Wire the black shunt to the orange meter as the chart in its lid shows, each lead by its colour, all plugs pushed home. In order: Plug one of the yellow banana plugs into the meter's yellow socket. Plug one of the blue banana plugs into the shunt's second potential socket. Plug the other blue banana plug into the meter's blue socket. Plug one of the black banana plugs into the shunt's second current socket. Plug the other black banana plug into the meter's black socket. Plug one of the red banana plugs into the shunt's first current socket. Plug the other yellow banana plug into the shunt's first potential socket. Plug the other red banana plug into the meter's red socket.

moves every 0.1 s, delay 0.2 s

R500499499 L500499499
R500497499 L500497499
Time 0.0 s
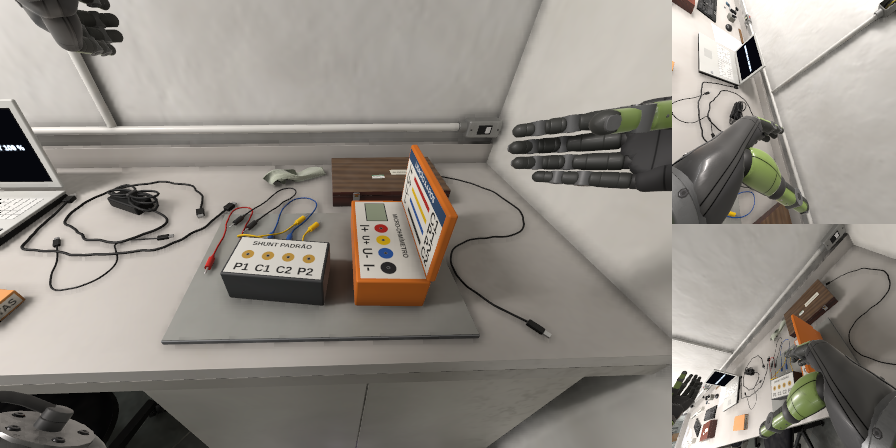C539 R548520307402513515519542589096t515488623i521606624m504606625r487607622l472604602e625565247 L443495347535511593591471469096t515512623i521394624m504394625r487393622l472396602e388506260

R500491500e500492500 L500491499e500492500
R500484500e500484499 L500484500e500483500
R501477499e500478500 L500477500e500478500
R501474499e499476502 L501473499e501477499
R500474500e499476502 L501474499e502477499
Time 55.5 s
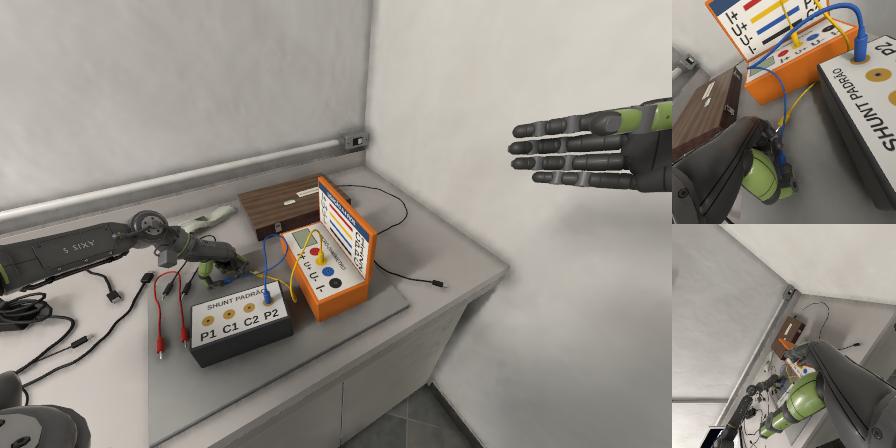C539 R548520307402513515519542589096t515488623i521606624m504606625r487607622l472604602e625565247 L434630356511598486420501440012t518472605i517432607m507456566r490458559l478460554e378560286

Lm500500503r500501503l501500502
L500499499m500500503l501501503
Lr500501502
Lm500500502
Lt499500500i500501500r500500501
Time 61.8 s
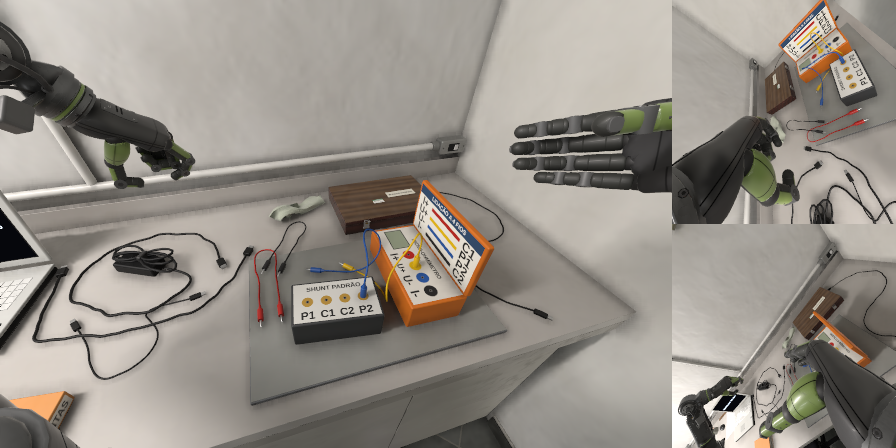C539 R548520307402513515519542589096t515488623i521606624m504606625r487607622l472604602e624565246 L425556348486598514415495447023t517480607i517427608m506456574r490459566l478461560e376553282

hold
hold
hold
hold
Ri499500500m500495500r500499500
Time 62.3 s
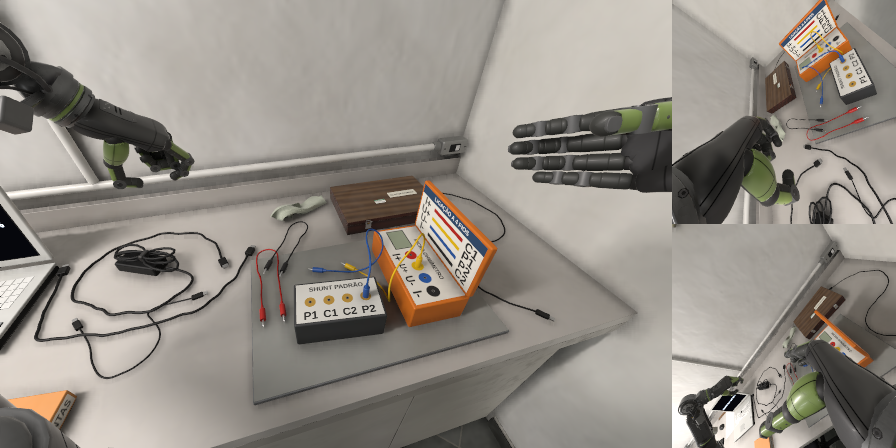C539 R548520307402513515519542589096t515488623i521606624m504606625r487607622l472604602e625565246 L425557348486598514415496447023t517480607i517427608m506456574r490459566l478461560e377553282

Ri497500500m500471496r500482501l500495503
Ri495500500m501447477r501452490l503467506
Ri495500500m502448460r502438461l507440489
Rm502469456r502456449l507443460
Rm501489471l502471455
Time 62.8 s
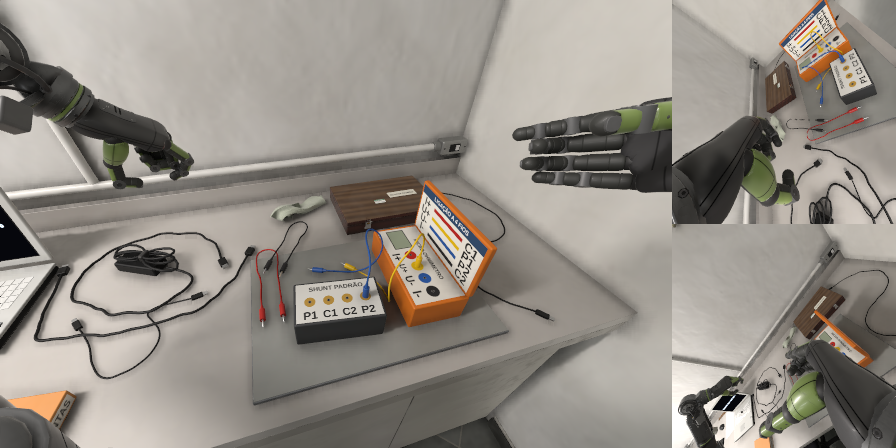C539 R548520307402513515519542589081t515488623i517605624m505563612r488571618l474583609e625565246 L425557348486598514415496447023t517480607i517427608m506456574r490459566l478461560e377553282

Rr501498481
R500499498l500501489
R500499499r500500495l501500495
R495500503
R490503509t500503501i500497501
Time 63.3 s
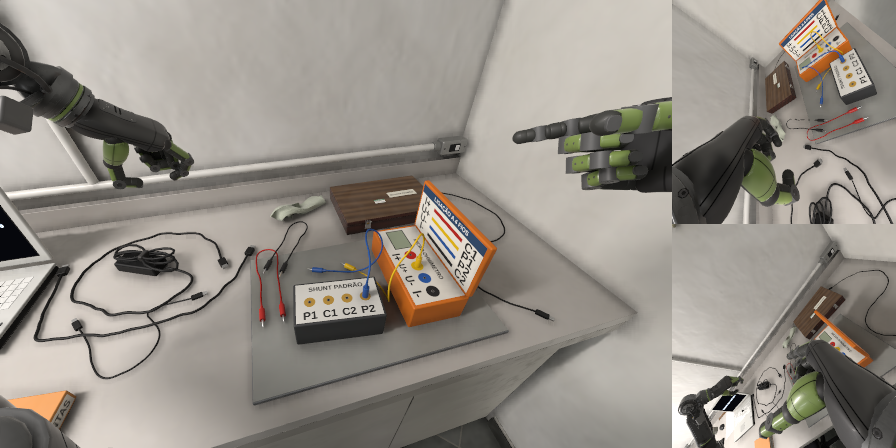C539 R548520307402513515519542589072t515488623i515605624m506543575r490540568l478539562e625565246 L425557348486598514415496447023t517480607i517427608m506456574r490459566l478461560e377553282

R482510517501499496500
R477518525502498492500t500504501i500494501 L500499499
R475522527502497490500t500505501i500495501
R476524526502497489500t500505501i500493501
R477524524503497489500t500518503i501480502m500500498r500500498l500500498
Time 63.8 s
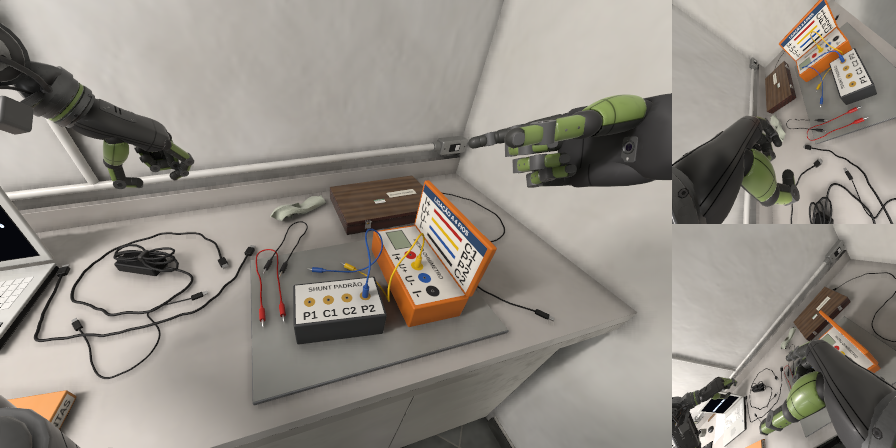C539 R539527316403521513520539590065t515492624i515600625m506543574r490540566l479539559e621565254 L425557348486598514415496447023t517480607i517427608m506456574r490459566l478461560e377553282

R478525523503497489500t500504500i500495500m501500500r500500501l501500500
R478526523502497489500i500499499r500500501l500500501
R478526523502498489500t499500498i499502496m500500501
R479527522503498489500t500505495i500497495
R479529522503497489500t500510497i500492500m500500499r500500499l500500499
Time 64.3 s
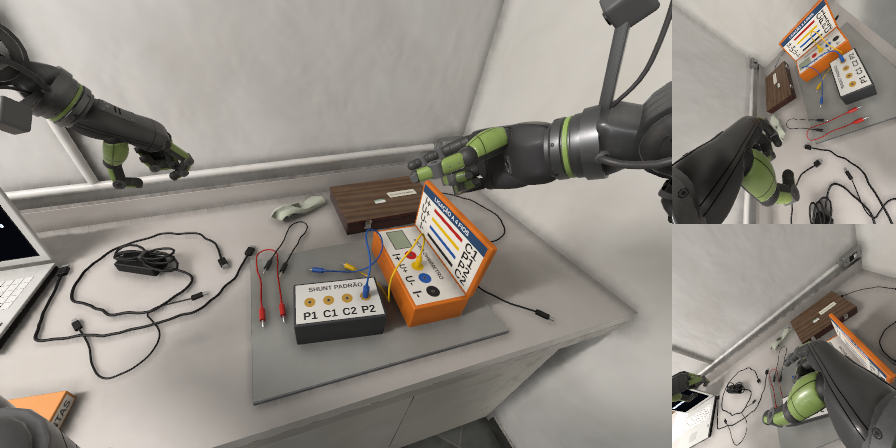C539 R526542330409541508522531593052t515500625i515590626m507543574r490540566l479539560e612565266 L425557348486598514415496447023t517480607i517427608m506456574r490459566l478461560e377553282

R480529521502497489500t501520500i502480494m500500497r500500497l501500497
R480530520502497489500t500499500i500496491m500501500r500501500l501500500
R481530520502498489500t501501492i500499484m500500501r500500501
R481531519503498489500t500501483i499504489
R482532518503497489500t500507485i500500494
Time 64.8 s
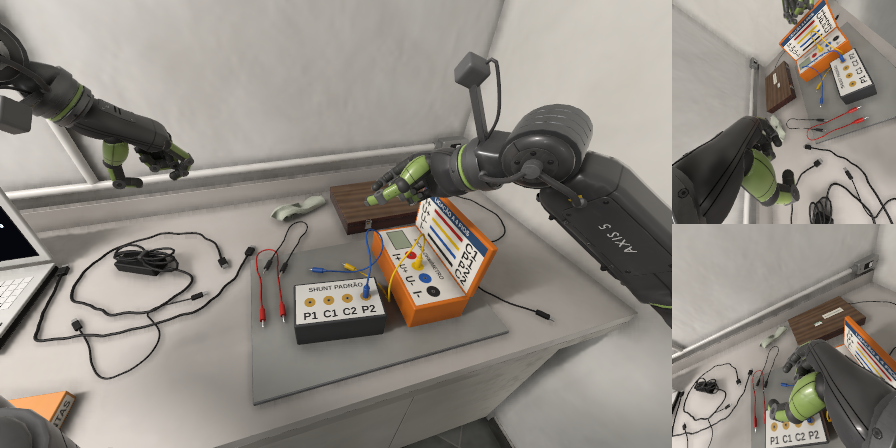C539 R515560343419559505522522595032t516513623i516576616m506544573r490540565l479539559e602566276 L425557348486598514415496447023t517480607i517427608m506456574r490459566l478461560e377553282

R482533517502497489500t500508491i500497499
R483533517502497489500t501507497i501495500
R483534516503497489500t501509499i501491500
R484537515503498489500t500503499i501496499m500500499r500500499l500500499
R484539514503498489500t500508498i501491497m500500497r500500497l500500497
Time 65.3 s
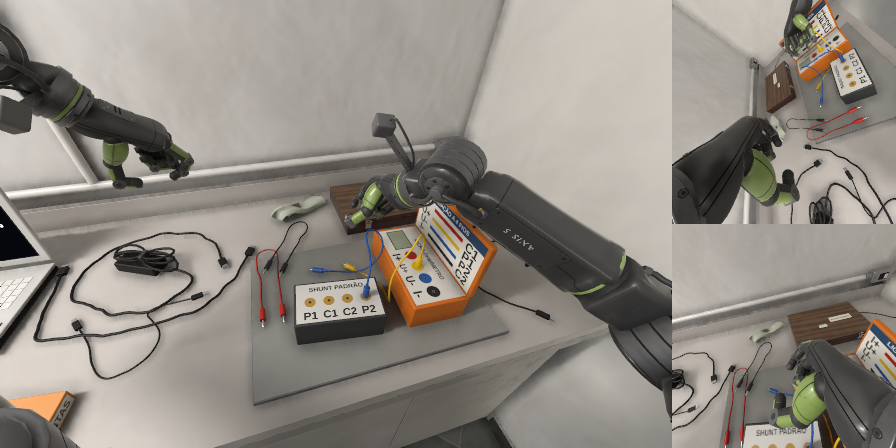C539 R505579354433575503520514597022t517522606i517574607m506543574r490540566l479539560e591567283 L425557348486598514415496447023t517480607i517427608m506456574r490459566l478461560e377553282

R484545514503497487500t500498500i500496500m500500501r500501500l500500501
R484551514503496485500t500500501m500500501r500500501l500500501
R485554511503496485500t501500501i500500502m500500502
R487553508503496486500t500501500i500499500e472506506
R492544504503497490500t501508497i502491497m500500498r500500498l500500498
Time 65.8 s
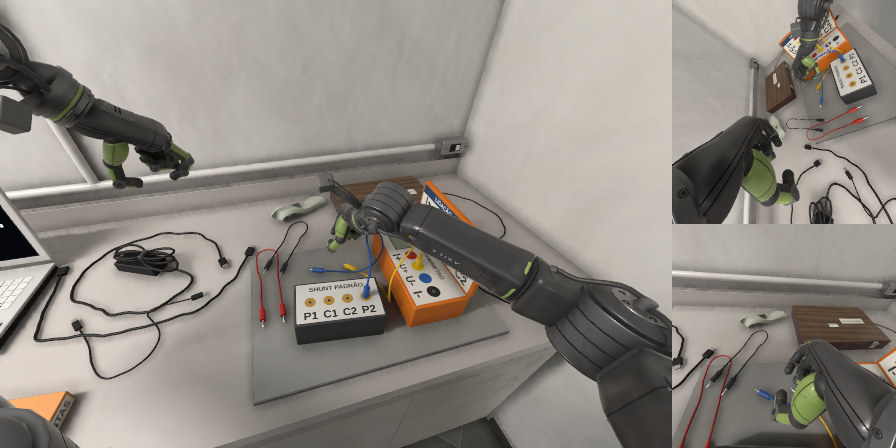C539 R497605363454589503515505599014t517526606i517566607m506543574r490540566l479539559e577571288 L425557348486598514415496447023t517480607i517427608m506456574r490459566l478461560e377553282

R497532502502499494500t500501500i500500501m500501500r500500501l501500500
R499521499i499502501m500500501r500500501l500500501
R500512499r500500501l500500501
R500505499
hold
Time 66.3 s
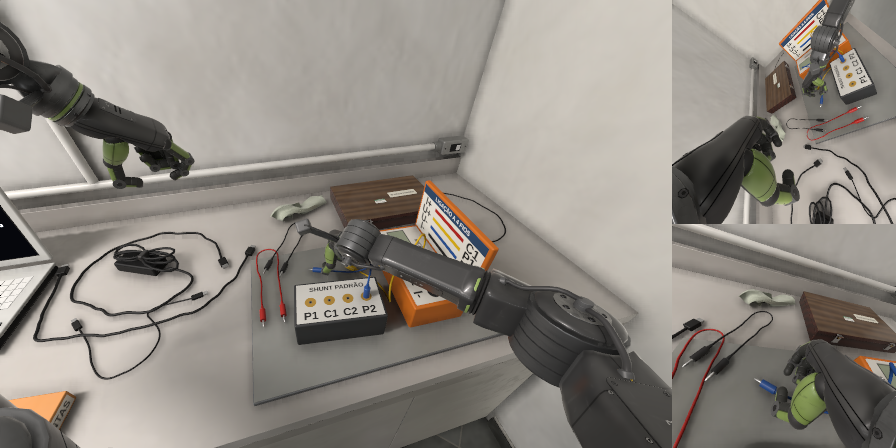C539 R494624365466594504512500599010t517530606i518564608m506544574r490540566l479539559e568576289 L425557348486598514415496447023t517480607i517427608m506456574r490459566l478461560e377553282

hold
hold
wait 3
R502498497
R502497497
hold
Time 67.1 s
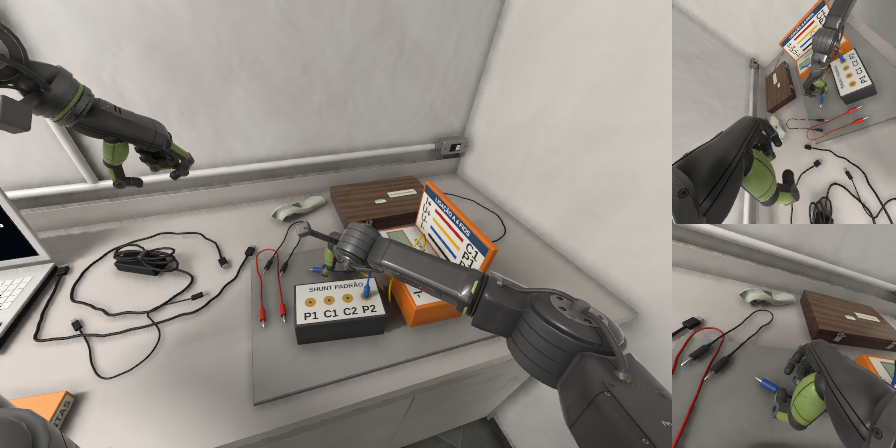C539 R494626365466594504512500599011t517528606i517566608m506543575r490540566l478539560e567576289 L425557348486598514415496447023t517480607i517427608m506456574r490459566l478461560e377553282

hold
hold
R498497497498506492500
R496495494496513485500
R494494493496515482500
R495495494496514483500
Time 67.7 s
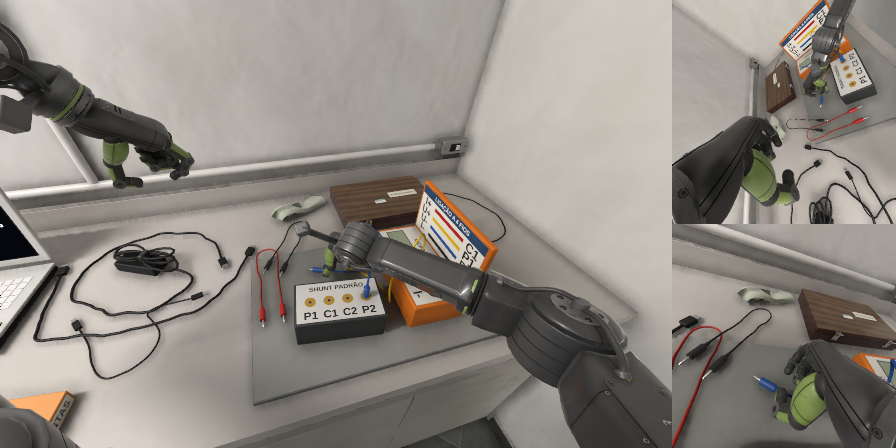C539 R494626364471596504516501599011t517528606i517566608m506543575r490540566l478539560e565575290 L425557348486598514415496447023t517480607i517427608m506456574r490459566l478461560e377553282

R497496495498509489500
hold
hold
R502498499
hold
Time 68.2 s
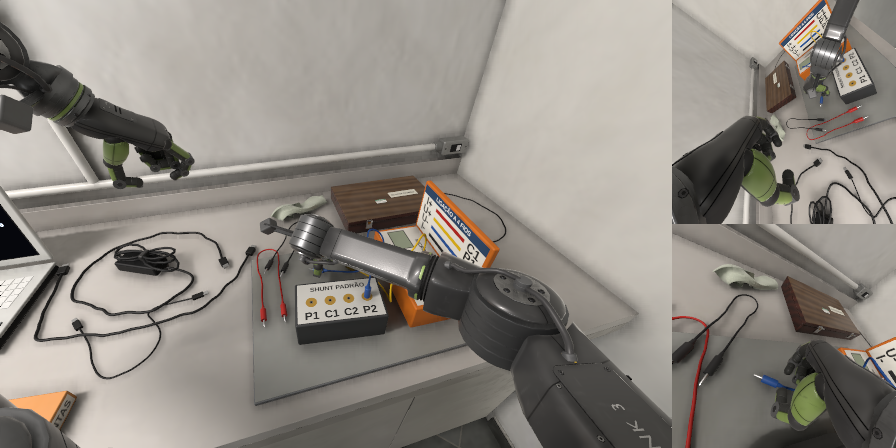C539 R493624362494600502535500594011t517528606i517566608m506543575r490540566l478539560e551569292 L426557348486598514415496447023t517480607i517427608m506456574r490459566l478461560e378553282

hold
hold
hold
hold
R500500498500499502500
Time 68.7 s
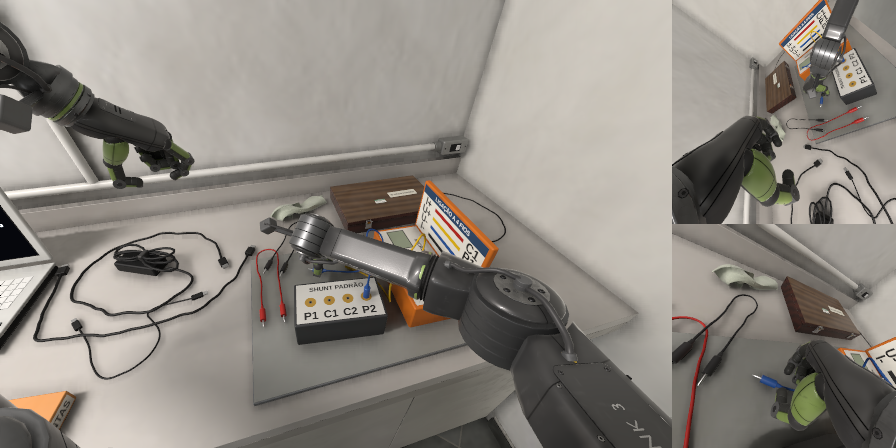C539 R493624362494600502535500594011t517528606i517566608m506543575r490540566l478539560e550569292 L425557348486598514415496447023t517480607i517427608m506456574r490459566l478461560e377553282

R498502498501498504500
R497503498502498504500
R497502498502498504500
R497502499501498505500
R497502499501498505500
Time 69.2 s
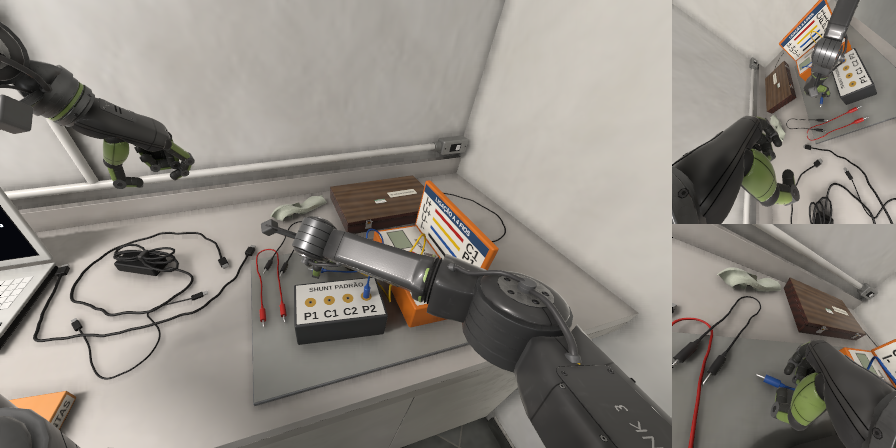C539 R492625362490599503533500594011t517528606i517566608m506543575r490540566l478539560e552570292 L425557348486598514415496447023t517480607i517427608m506456574r490459566l478461560e377553282

R497502498502498504500
R497503498502498504500
R497503498501499505500
R497502498501499505500
R500502499
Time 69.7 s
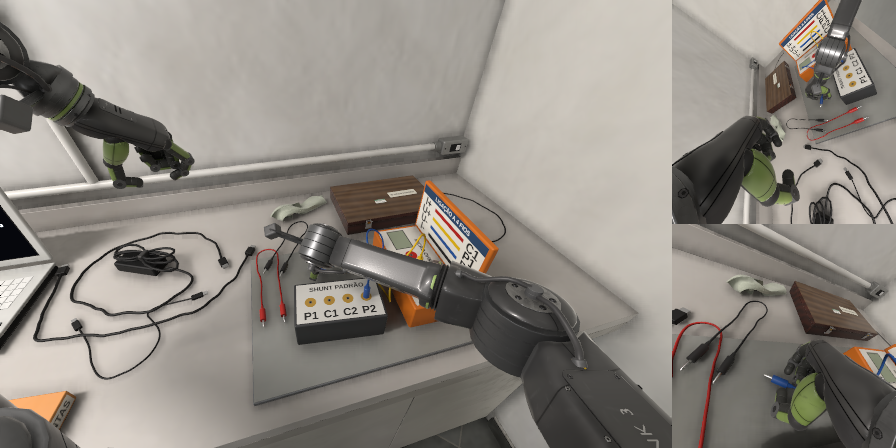C539 R489627362481598506529500596011t517528606i517566608m506543575r490540566l478539560e555573291 L425557348486598514415496447023t517480607i517427608m506456574r490459566l478461560e377553282

R502503500501499501500
R503504500
R503503500
R503503500
R503503500
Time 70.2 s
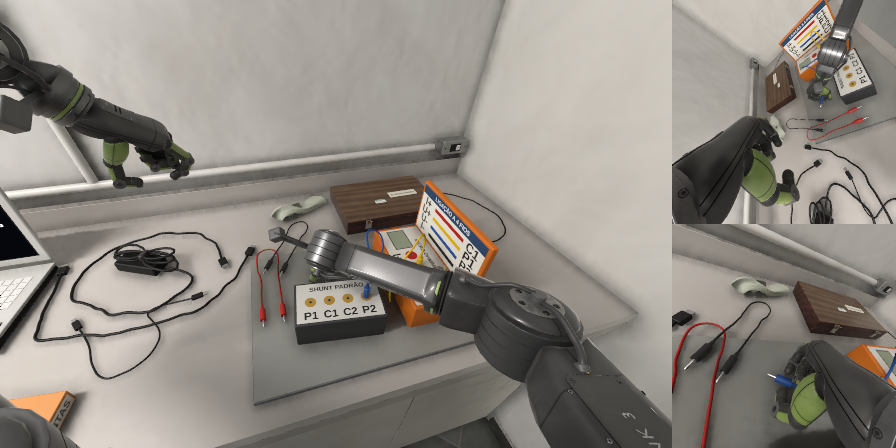C539 R489629363477597507528500596011t517528606i517566608m506543575r490540566l478539560e556575291 L425557348486598514415496447023t517480607i517427608m506456574r490459566l478461560e377553282

R503503500
R502503500
R502503500
R502502500
R503502500
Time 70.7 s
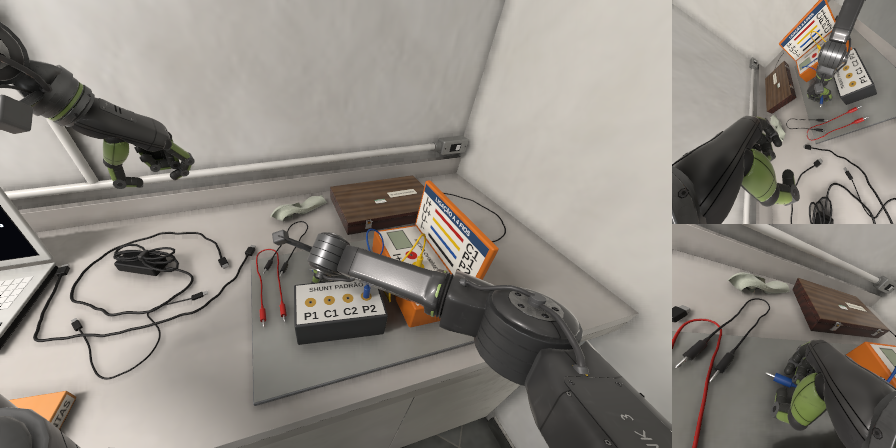C539 R490632364477597507528500596011t517528606i517566608m506543575r490540566l478539560e556576290 L425557348486598514415496447023t517480607i517427608m506456574r490459566l478461560e377553282

R503503500
R503503500
R501499498
hold
R500499499
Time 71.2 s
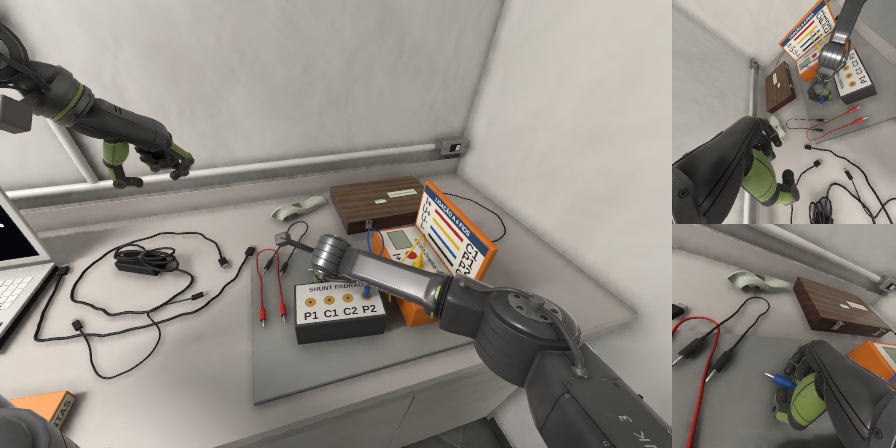C539 R490633364477597507527500596011t517528606i517566608m506543575r490540566l478539560e557577290 L425557348486598514415496447023t517480607i517427608m506456574r490459566l478461560e377553282

hold
hold
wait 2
Rt500505500i501495500
hold
hold
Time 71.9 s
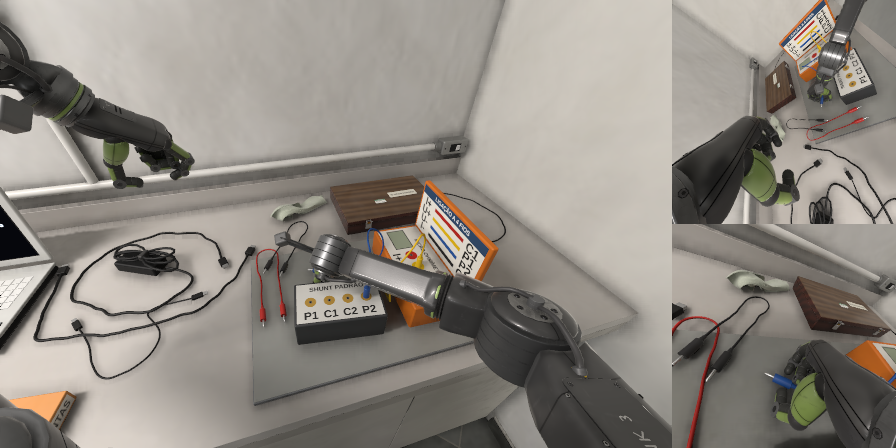C539 R490633364477597507528500596011t517528606i517565608m506543575r490540566l478539560e557577290 L425557348486598514415496447023t517480607i517427608m506456574r490459566l478461560e377553282

Ri500495500
Ri500495500
Rt500502500i500495500
Rt500499499i500499499
R500500498t501503498i501496498m500500498r500500498l501500499
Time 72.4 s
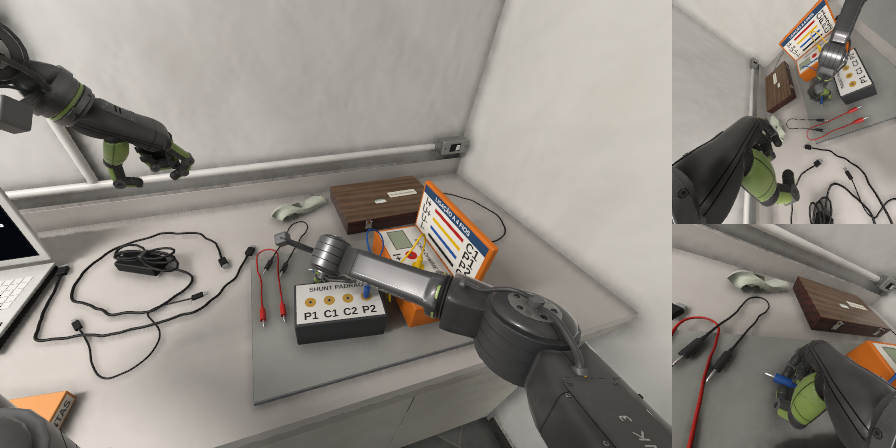C539 R490633364477597507528500596003t517533606i518559608m506543575r490540566l478539560e557577290 L425557348486598514415496447023t517480607i517427608m506456574r490459566l478461560e377553282

Rt501507497i501493496m500500497r500500497l501500497
Rt501509497i502493496m500500497r500500497
Rt501509496i502492496m500500497r500500497l501500497
Rt500506498i501494498m500500497r500500497
Rt500503499i500496499m500500497r500500497l500500498
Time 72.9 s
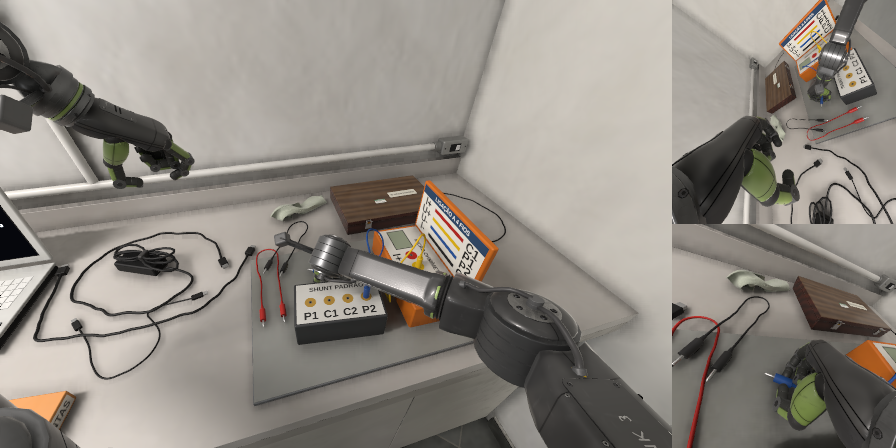C539 R490633364477597507528500596001t518534605i519557607m507543572r490540563l479539557e556577290 L425557348486598514415496447023t517480607i517427608m506456574r490459566l478461560e377553282

Rm500500497r500500497l500500498
Rt501504499i501495498m500500497l500500498
R502498499t501507497i501493496m500500497r500501498l500501498
R502490498t502512494i502488493
R502479498499502502500t502516491i503485490m500501498l500501499
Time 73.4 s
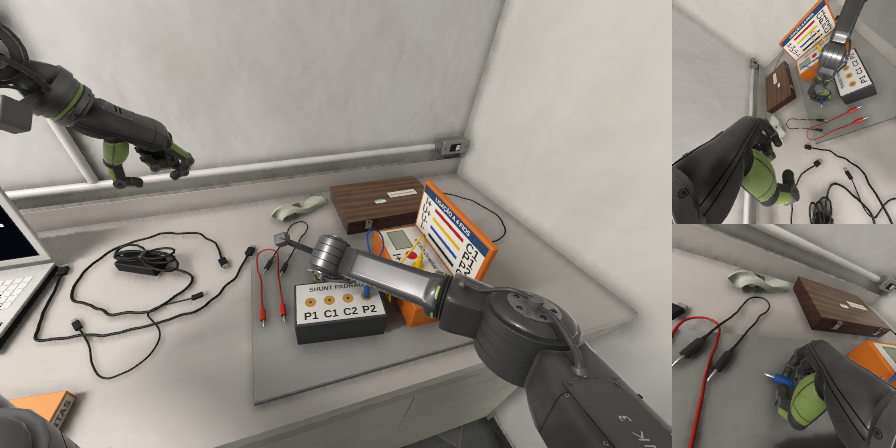C539 R490633364477597507528500596001t518534606i519557608m507543567r490540559l479539554e556577290 L425557348486598514415496447023t517480607i517427608m506456574r490459566l478461560e377553282

R504468498495510510500t501511494i502489494m500501498r499501498l500501499
R507463497491517519500t501509495i502491495m500501498e513487502
R509463496489520522500l500501499e516483502
R509466496488521523500t501511495i502489494r500501499l500501499e516479502
R509468496488522523500t502513493i502487492r500502499e515477502
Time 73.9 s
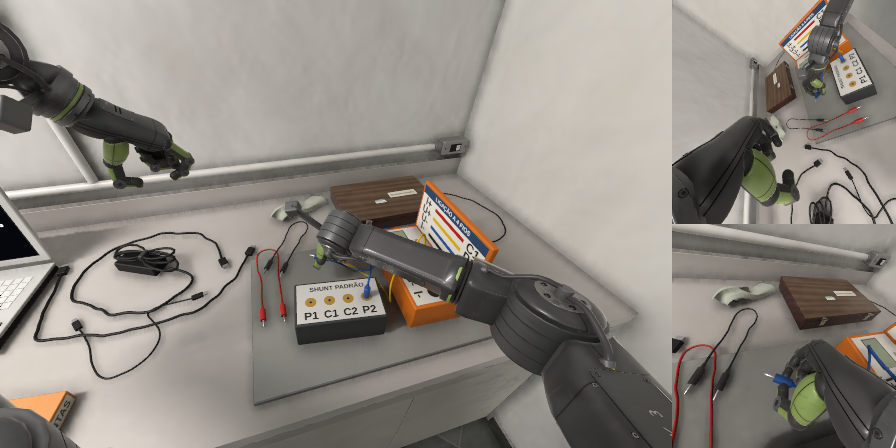C539 R492619363459591504543516589001t518535605i519556607m507545563r490541557l478541552e561572291 L425557348486598514415496447023t517480607i517427608m506456574r490459566l478461560e378553282

R510469495488522522500t502511495i502489494m500501499e518480499
R511470495487521521500t501510495i502490494e517489497
R512471494487521521500t501509496
R513471494487521522500
R513473493486521522500i502490495
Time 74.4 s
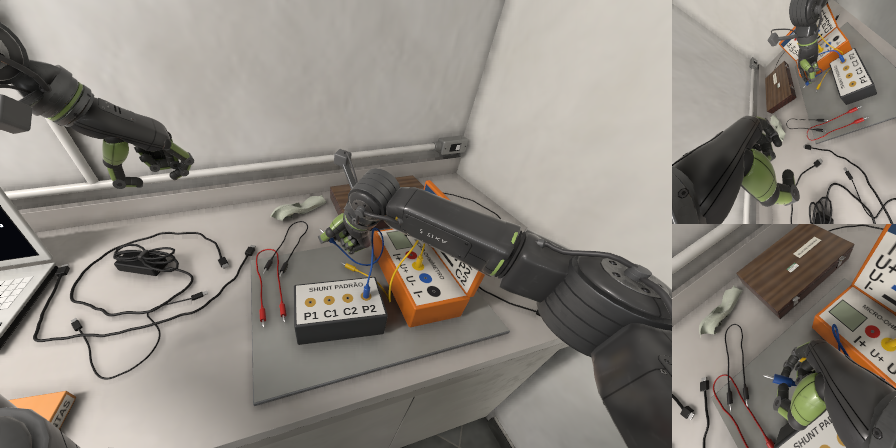C539 R495603362430571508559552562001t518535605i520556608m507545562r490543556l478542551e572562291 L425557348486598514415496447023t517480607i517427608m506456574r490459566l478461560e377553282

R514473493486521522500
R515473492486521521500
R516474491486520521500t502511494i501489493
R516476491486520522500
R517477491486520522500
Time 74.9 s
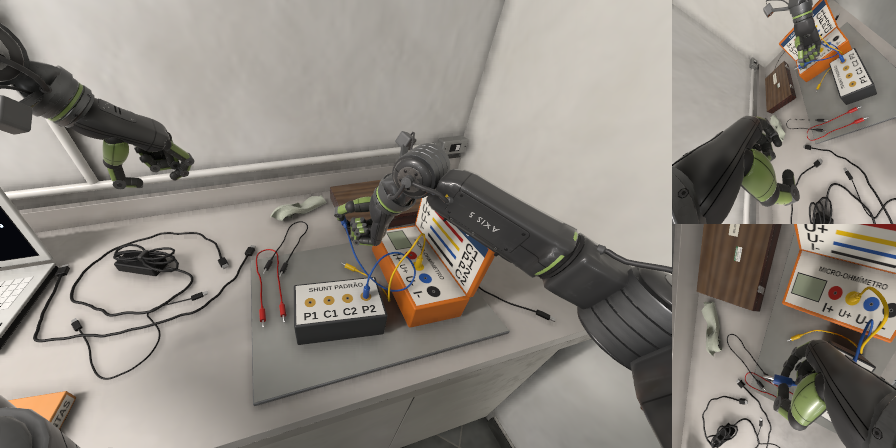C539 R501587359413541527547586521001t517535606i520556608m507546562r490543556l478542551e582564287 L425557348486598514415496447023t517480607i517427608m506456574r490459566l478461560e377553282

R518477491486520522500t502510495i500489494
R520479490486520523500
R521481490486520523500
R522483490486519523500t502512495i500488493
R523484490486519523500t502510496i500489494
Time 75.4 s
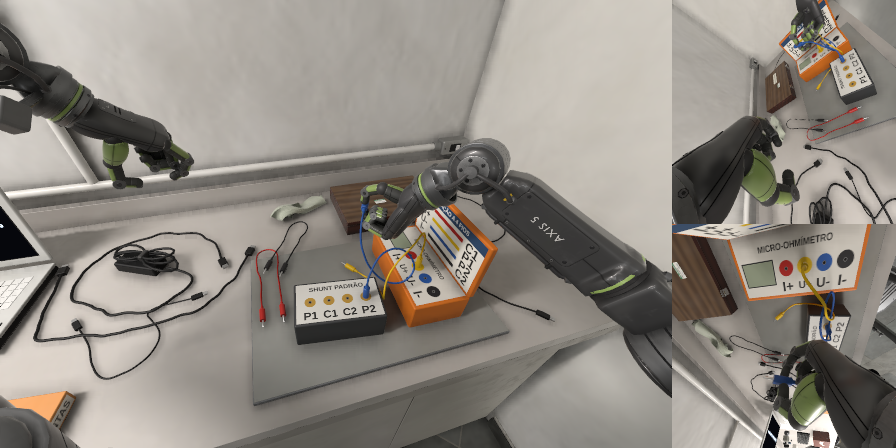C539 R512573355418513556502598482001t517535605i521556608m507546562r490543556l478542551e594569280 L425557348486598514415496447023t517480607i517427608m506456574r490459566l478461560e377553282

R524486489487520522500t502511495i501489494
R525489489487520523500
R525493490487519523500
R526497490487520523500
R525502491487520523500
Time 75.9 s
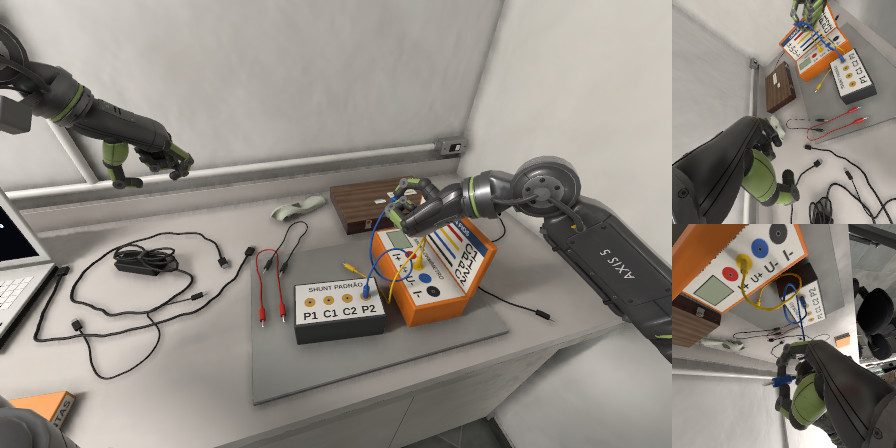C539 R526565351442499582452581466000t515536605i527554608m507546562r490543556l478542551e605576270 L425557348486598514415496447023t517480607i517427608m506456574r490459566l478461560e377553282

R524506492488520523500
R523510493488521523500
R521513493488521523500
R517517495488521523500
R514520497488521523500
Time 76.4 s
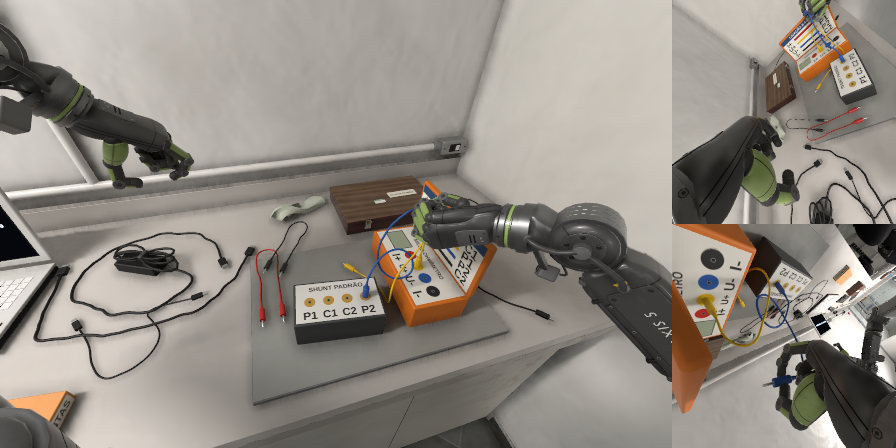C539 R540569348478503597412543479000t515536605i527554608m507546562r490543556l478542551e613586256 L425557348486598514415496447023t517480607i517427608m506456574r490459566l478461560e377553282

R511522498488522522500
R508523499488522521500
R506525500490518517500t504512494i494490493
R505526500493513512500t504511495i494490494
R503520500497507506500
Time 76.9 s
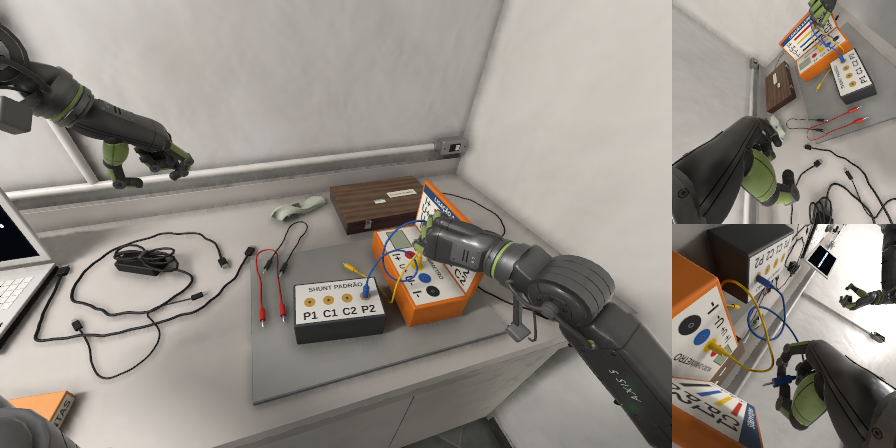C539 R548582348512524596401503512000t515536605i527555608m507546562r490543556l478542551e608602248 L425557348486598514415496447023t517480607i517427608m506456574r490459566l478461560e377553282

R502512500499502502500t504510495
R501505499
R501501499
hold
hold
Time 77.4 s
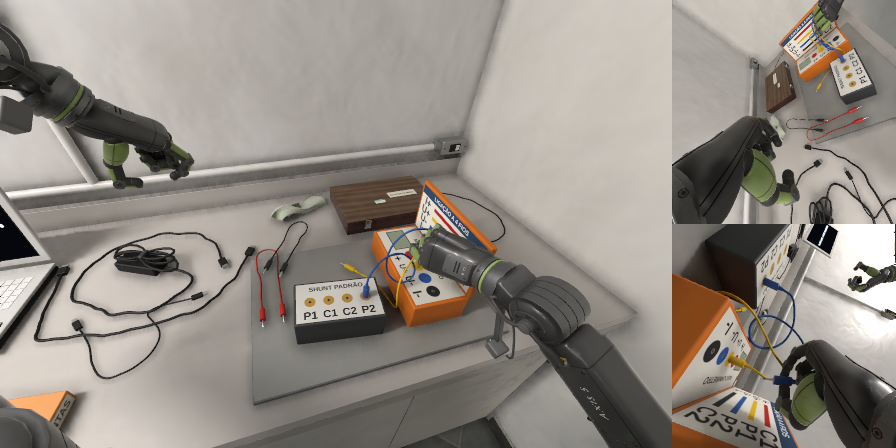C539 R549590348518529594402495520000t516536606i521556609m507546562r490543556l478542551e602610245 L425557348486598514415496447023t517480607i517427608m506456574r490459566l478461560e377553282

hold
R500489499
R500478499498501501500
R500465500489504506500e498480532
R500456501479507512500e495466547
R502452501474509516500t503513494i501485491e492458550
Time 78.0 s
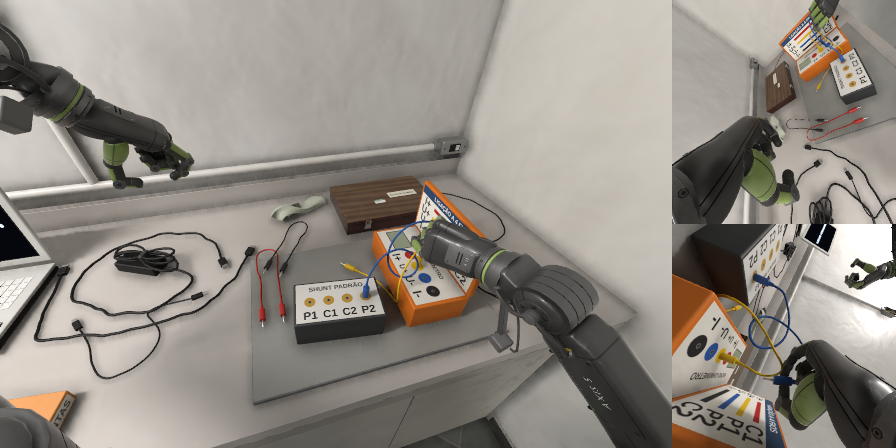C539 R549584348519533592403494522000t516536606i521556609m507546562r490543556l478542551e602609248 L425557348486598514415496447023t517480607i517427608m506456574r490459566l478461560e377553282

R505453499473509517500t503512494i500486492
R509453496474509517500t503511495i501488493
R515453493476510518500
R526460488477510519500
R536472483477510520500
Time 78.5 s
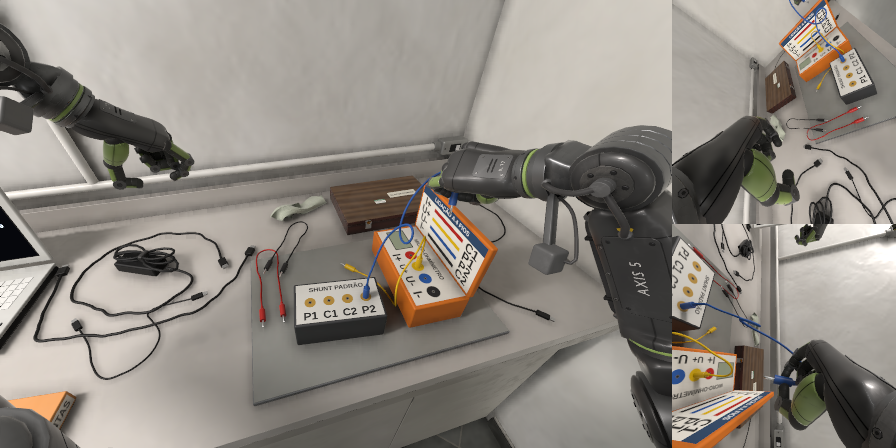C539 R552560347514577563412481543001t516535606i518556609m507546562r490543556l478542551e598587271 L425557348486598514415496447023t517480607i517427608m506456574r490459566l478461560e377553281

R544495481479512520500
R546519481480513519500t502513494i503487492
R541538485482513518500
R533547489484513516500t502511494
R526552493485513514500
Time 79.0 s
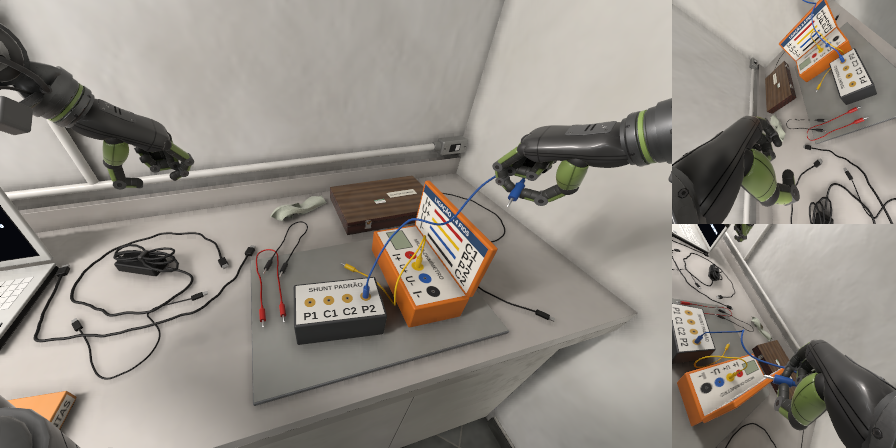C539 R571558337490596526434474570001t516535606i518556609m507546562r490543556l478542551e604578271 L425557348486598514415496447023t517480607i517427608m506456574r490459566l478461560e377553282

R521554496486513513500i503488493e500533478
R515556500487513511500
R510558503488514510500e487532486
R506558507488514508500e473534495
R502557510488513506500t503513494i503487492e465532503
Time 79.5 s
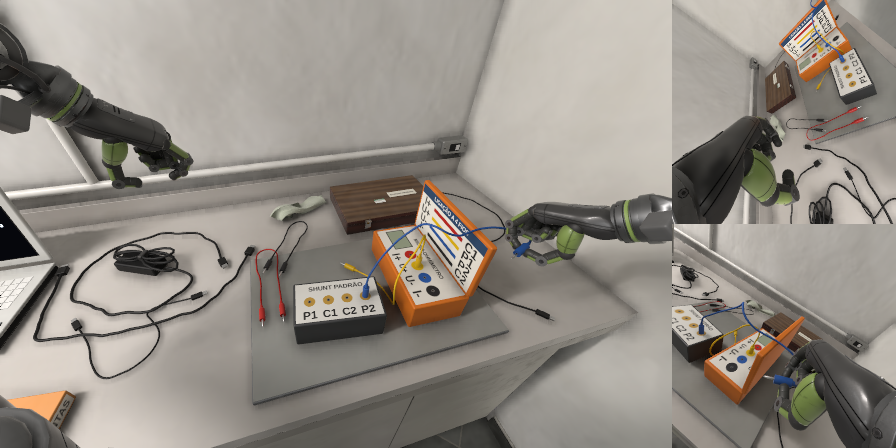C539 R582588335469595505460482590001t516535606i518556609m507546562r490543556l478542551e606596258 L425557348486598514415496447023t517480607i517427608m506456574r490459566l478461560e377553282

R497554512489512504500t503515492i503485490e464526506
R494550513491511503500t503517491i504483488e468519505
R494540511494507501500t504519489i504481486e478511503
R497533508495504500500t505521488i504479485
R501528506t507523486i504478483
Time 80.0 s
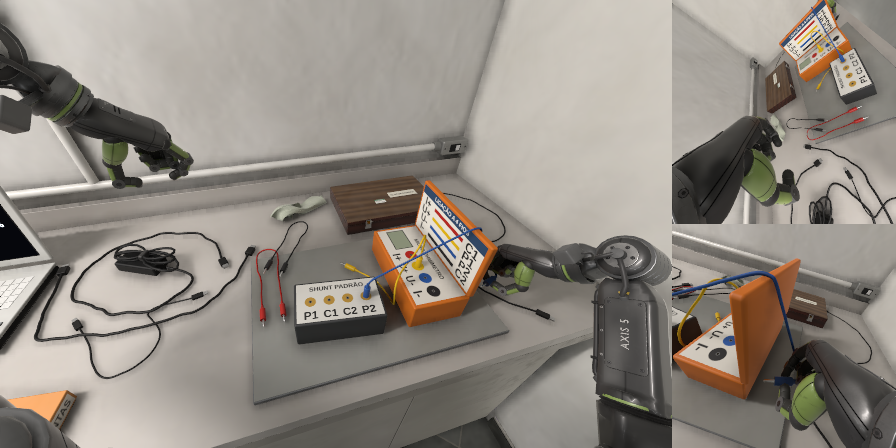C539 R581616341458591496482496598000t514536605i519556608m506546562r490543556l478542551e590611258 L425557348487598514415496447023t517480607i517427608m506456574r490459566l478461560e377553282

R503525504
R504522503
hold
hold
hold
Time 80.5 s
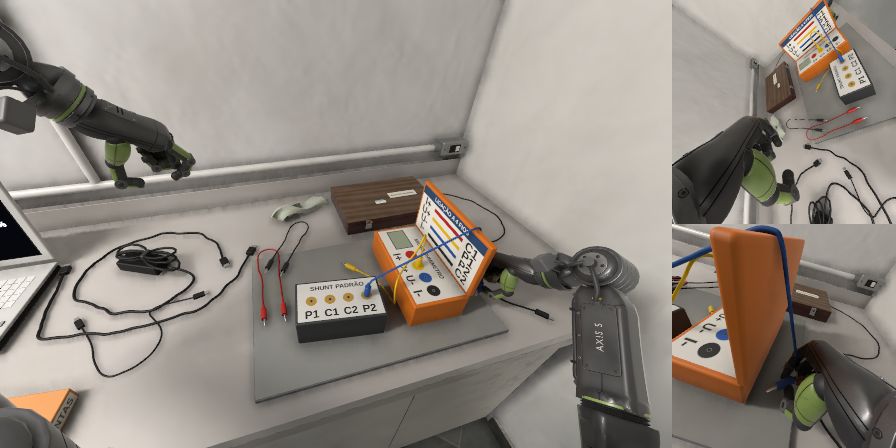C539 R579623345458591496483496599000t509537604i520554608m506545561r490543556l478542551e586614259 L426557348486598514415496447023t517480607i517427608m506456574r490459566l478461560e378553283

Rt511521488i504480485
R504510498t510517491i503483488
R504512499t510513495i502487492r500501499l500500499
R504514499t509509497i501490494
R504515498t509508498i501491495
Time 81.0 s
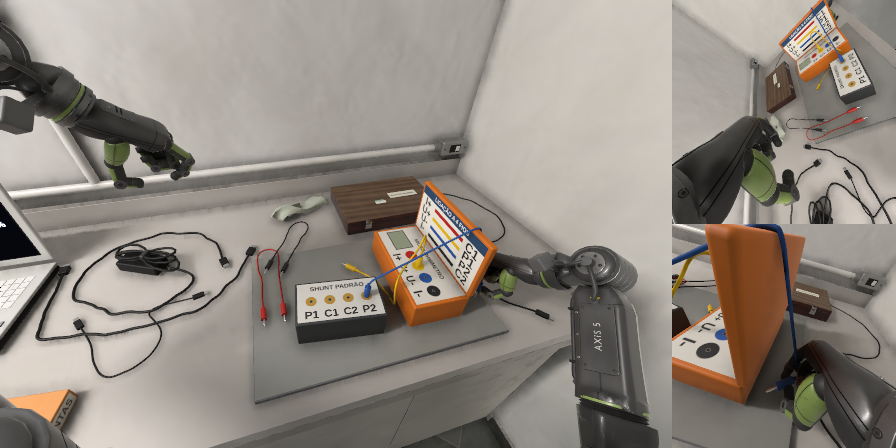C539 R579623344459591496484497599000t509537605i519555608m506545561r490543556l478542551e586613259 L425557348487598514415496447023t517480607i517427608m506456574r490459566l478461560e378553283

R504514498t509507498i501492495l501500500
R504513498t509506498
R502507500t505503499i501497498m500500501
R500502499m500499501r500499501l500500501
R499501498
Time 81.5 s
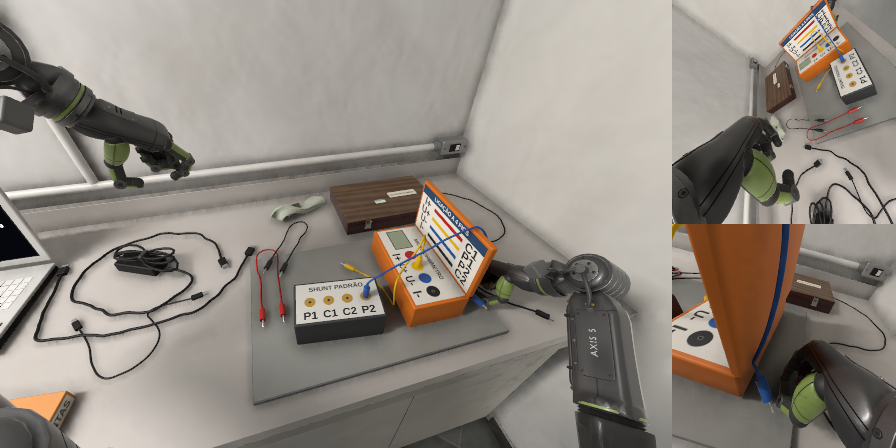C539 R579629343458591493484500599000t516539605i520550606m507546562r490544555l478542550e585615256 L425557348486598514415496447023t517480607i517427608m506456574r490459566l478461560e377553282

R499500498i500498500m500500501r500499501l500499501
Rt501502500m500500502r500500501l501499501
Rt501501500i499499500m500500503r500499502l501499502
Rt501503499i500498499m500499503r500499502
Rt501502499i500498499
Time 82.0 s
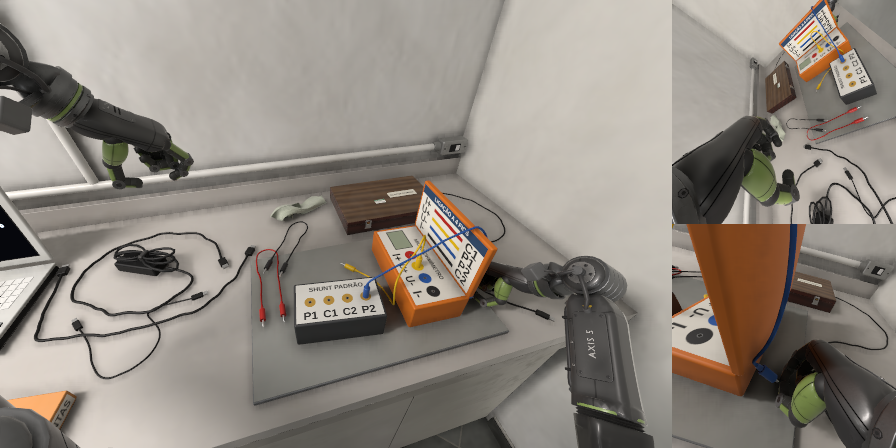C539 R579630343458591493484500599000t517539606i520550607m507545564r490543557l478541552e585615256 L425557348486598514415496447023t517480607i517427608m506456574r490459566l478461560e377553282

R501498498i500499500m500500502r500500502l501500502
R501496498t501501500i500501500m500499503r500498503l500500503
R502494499t501495501i499509501m500498505r500497504l500499503
R504492500t501497501i499507501m500498505r500497504
R504489499500499501500t501491501i499511500r500500502l500500502
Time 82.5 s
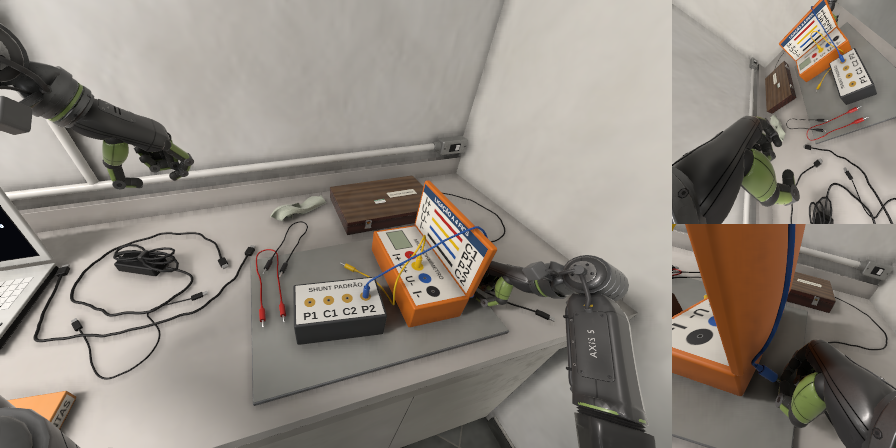C539 R579630343458591493484500599000t516539606i519551607m507544567r490541560l479541554e585615256 L425557348486598514415496447023t517480607i517427608m506456574r490459566l478461560e377553282

R502487499500498502500t500495501i499505500m500500502r500500502l500500502
R498487498499496504500t500493500i499507499m500501501
R493489497498493507500i499504500m500502502r500500502l500500501
R491491496498493507500r500501501l500500501
R493493497499494506500r500501501l501499502
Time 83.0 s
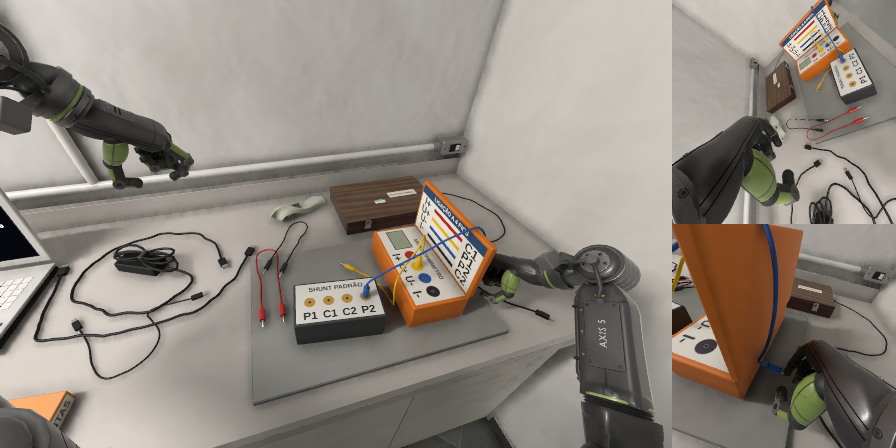C539 R579623343455589490480500598008t517530607i518564608m507542573r490539564l478540558e587612259 L425557348486598514415496447023t517480607i517427608m506456574r490459566l478461560e377553282

R496496497500496504500
hold
R500499498
hold
hold
